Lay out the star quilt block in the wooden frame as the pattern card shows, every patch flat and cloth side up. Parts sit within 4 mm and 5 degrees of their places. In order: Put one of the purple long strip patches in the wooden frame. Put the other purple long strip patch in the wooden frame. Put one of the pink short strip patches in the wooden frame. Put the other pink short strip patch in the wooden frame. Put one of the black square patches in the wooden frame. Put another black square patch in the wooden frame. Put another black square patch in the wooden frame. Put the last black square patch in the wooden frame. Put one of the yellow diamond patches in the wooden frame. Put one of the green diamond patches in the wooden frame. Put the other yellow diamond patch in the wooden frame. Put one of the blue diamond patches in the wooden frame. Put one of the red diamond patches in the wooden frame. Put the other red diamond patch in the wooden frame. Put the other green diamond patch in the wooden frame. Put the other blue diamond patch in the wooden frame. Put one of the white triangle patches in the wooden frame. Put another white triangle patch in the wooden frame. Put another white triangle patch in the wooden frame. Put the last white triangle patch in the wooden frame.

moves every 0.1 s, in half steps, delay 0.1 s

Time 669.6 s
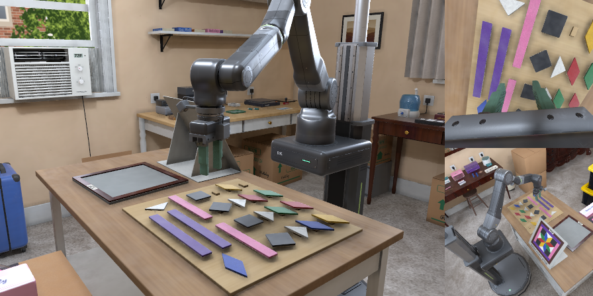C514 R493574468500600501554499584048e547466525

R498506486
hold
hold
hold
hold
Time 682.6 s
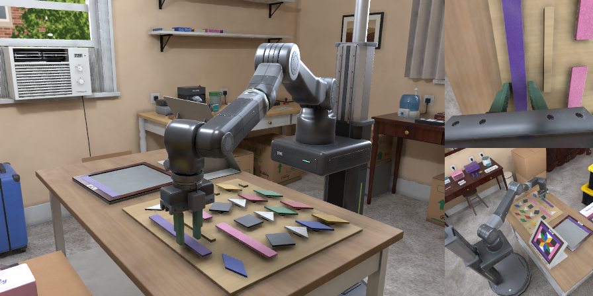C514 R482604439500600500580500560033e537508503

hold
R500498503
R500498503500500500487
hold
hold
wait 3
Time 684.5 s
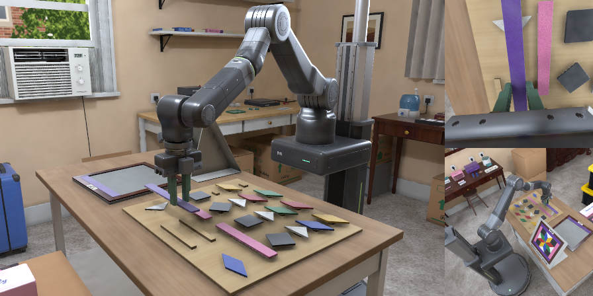C514 R472593476500600500579500562025e530479524

R472496609500498500500
R473498608
R473500608
R473502608502498501500
R475502609
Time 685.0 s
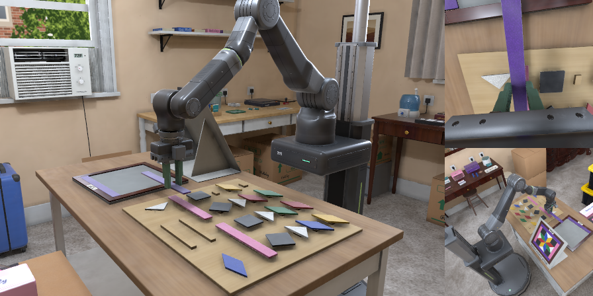C514 R465593506500600500578500563025e524471538

R476504607500498500500
R475506606
R475508606501498498500
R476508607503498500500
R474512603502498501500
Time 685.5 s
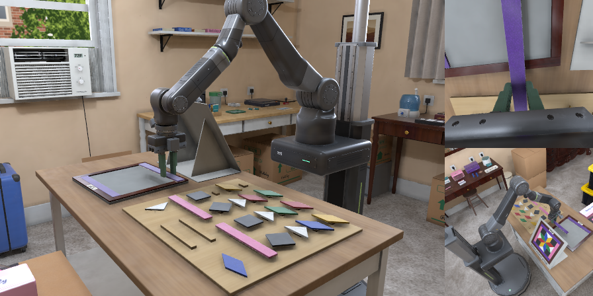C514 R458595534501600500576500564025e517468553

R477516596
R481518581
R486518562500498500500
R492518544
R495514526
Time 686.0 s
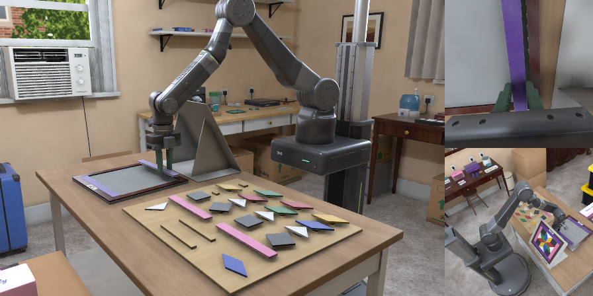C514 R452600556500600500576500566025e510470563

R498508513
R501502506
hold
hold
hold
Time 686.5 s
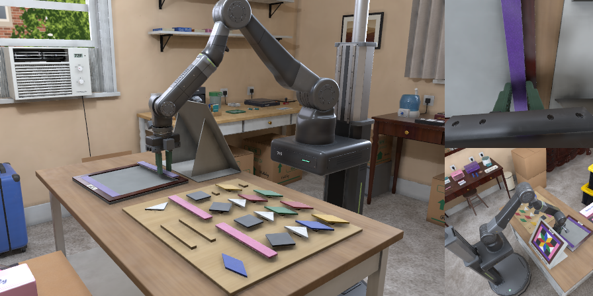C514 R451602559500600500575500566025e509471564

hold
hold
R502498497
hold
R504498498
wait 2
R502504501
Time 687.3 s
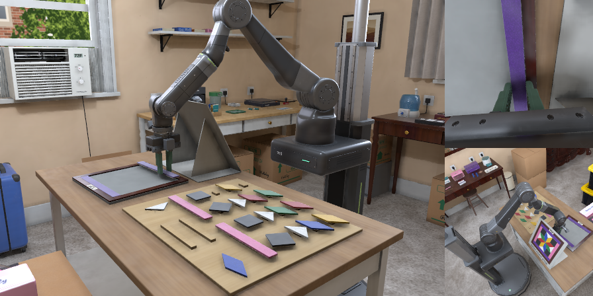C514 R452602558500600500575500566025e509471563

R502510501
R501508498502498501500
hold
R503498500
hold
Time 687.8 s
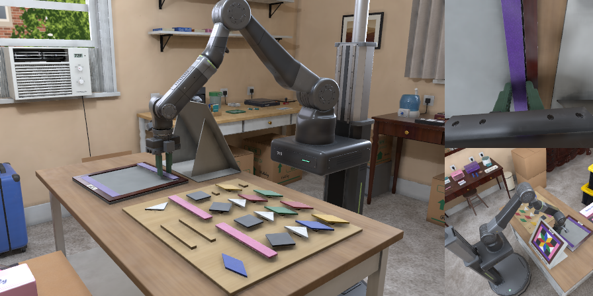C514 R451604558500600501575500566025e509472563

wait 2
R502500501
R502504501
R503504502
R505500504500500500510
R506498502500500500505
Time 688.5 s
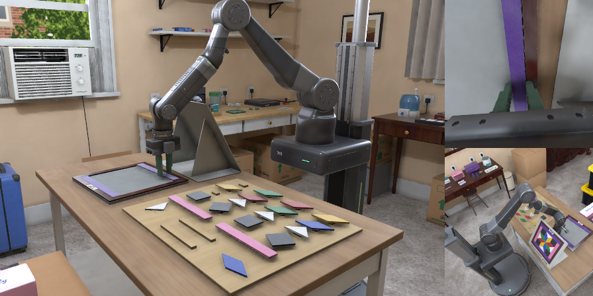C514 R452604559500600501575500566025e508473563

R504498501
hold
hold
hold
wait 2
R502480497
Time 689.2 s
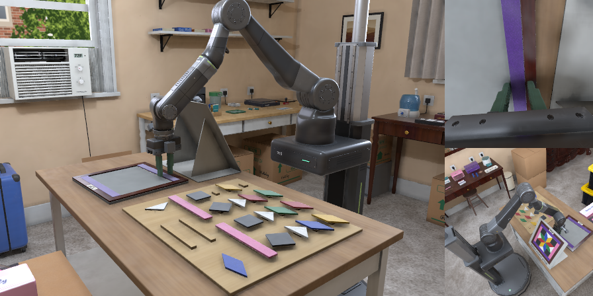C514 R452604559500600501575499566030e508472563

R505462494499500502503
R513448477499502502500
R519446455
R528454431500502500500
R536468417
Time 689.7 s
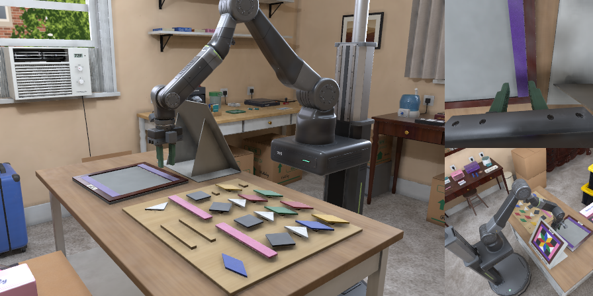C514 R455593550499600500576500565033e516465560

R540482407501502498500
R539488406500504500500
R539494406
R539496406498502499500
R539500406498502499500
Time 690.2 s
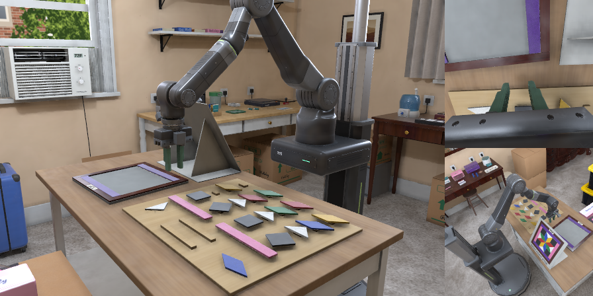C514 R465590524500600500577500563033e525464547

R539502406500502500500
R539504406500502500500
R540508407500504500500
R539512409
R536516412497502500500
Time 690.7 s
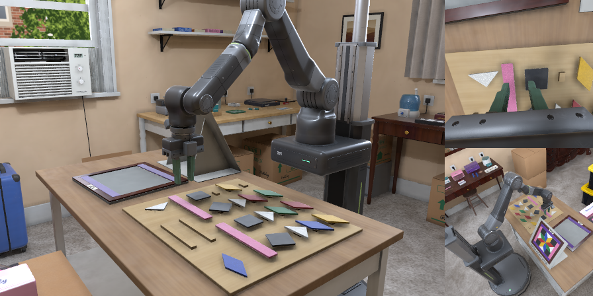C514 R476592499500600501579499561033e532468533

R532522424
R527524438500502500500
R519524459500502500500
R510518477
R503510492
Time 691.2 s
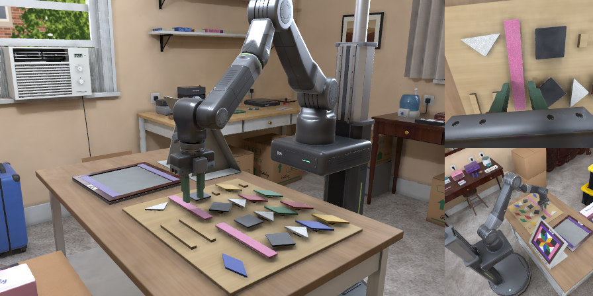C514 R482598484500600501580500560033e534475524

R501502498
hold
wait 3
R499498504
hold
R499498504
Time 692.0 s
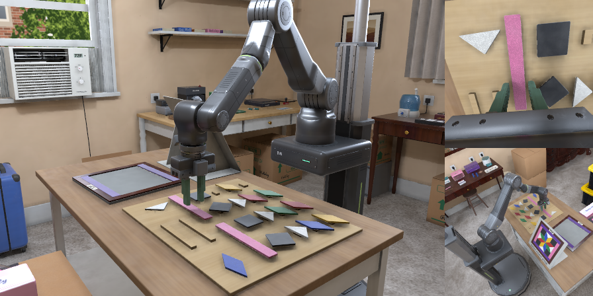C514 R481599484500600500580500560033e534475524

hold
hold
R502512501
R500524500
R500526500
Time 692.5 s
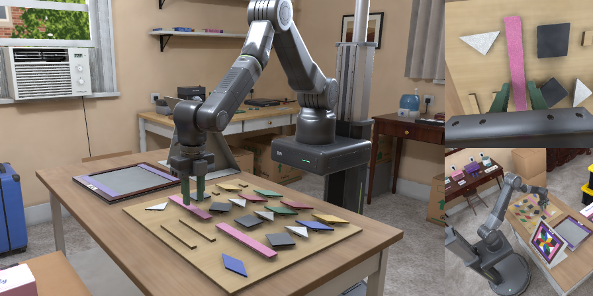C514 R481600484500600500580500560033e533477523

R500516503
R500506503
hold
R502498501500500500487
hold
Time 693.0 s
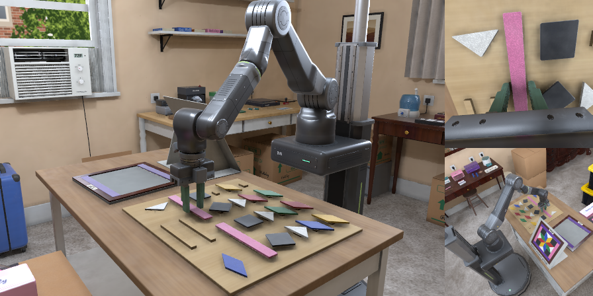C514 R481604484500600500580500560033e533479522

hold
hold
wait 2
R500496503
R497482508500500500494
R491466516500496500500
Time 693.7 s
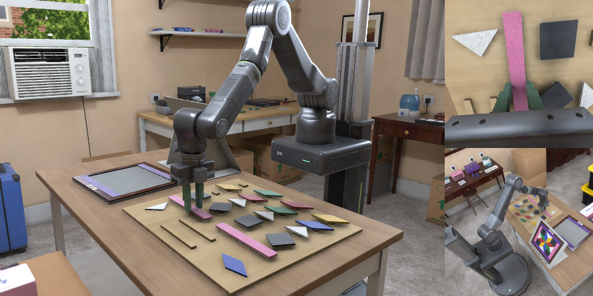C514 R481603484500600501580500560025e533478523

R476460532500484500500
R463464549500474500500
R452474564498468499500
R447482570500464500500
R443488575500462500500
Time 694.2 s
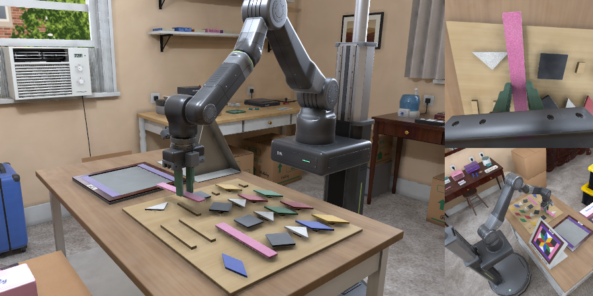C514 R472595495500600500566500575025e528472532

R443490575500462500500
R442492576500462500500
R442494574500462500500
R442498574500462500500
R443500575502462501500
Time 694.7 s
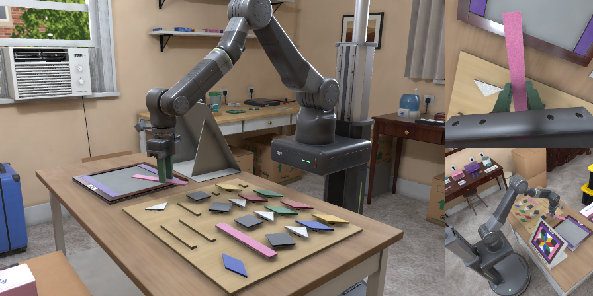C514 R456593515500600500535500594025e518473543

R445500576502462501500
R443500575500462500500
R443500575500462500500
R443500575500462500500
R443502575499462502500
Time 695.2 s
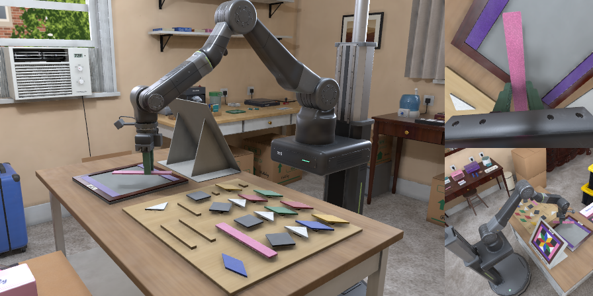C514 R440593536500600500500500600025e509477554

R443504575499462502500
R444504573502462501500
R444508573502462501500
R444508573500462500500
R444510573500462500500
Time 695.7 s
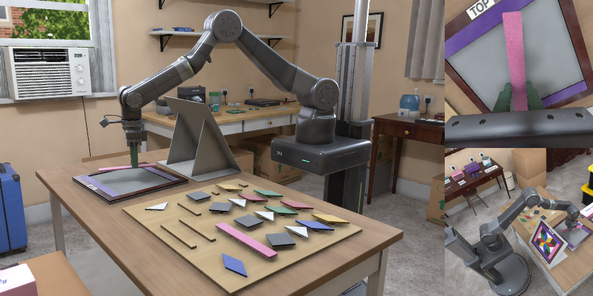C514 R424595556500600500465500593025e499485565

R448514569500464500500
R454516561500468503500
R464518548500474503500
R473516535500480500500
R483514522500486500500
